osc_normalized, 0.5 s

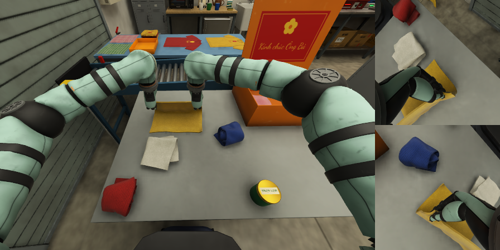R 657 -46 96, 68 -6 -73, -73 6 -68, 0, tips 13 36 105, 19 45 106, 4 42 105. L 650 157 102, 68 9 -73, 72 9 69, 0, tips 10 -33 105, 18 -37 104, 3 -41 107. Base. Head 0 36. Camera 213 1 475, 64 0 -77, 0 -100 0

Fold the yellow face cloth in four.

[-0.134, -0.002, -0.085, 0.007, 0.055, 0.000, 1.00, 0.000, 0.000, 0.000, 0.000, 0.000, 0.000, 0.000, 0.000, 0.000, -0.154, 0.000, -0.096, 0.000, 0.057, -0.010, 1.00, 0.000, 0.000, 0.000, 0.000, 0.000, 0.000, 0.000, 0.000, 0.000, 0.000, 0.000, 0.000, 0.000, 0.000]
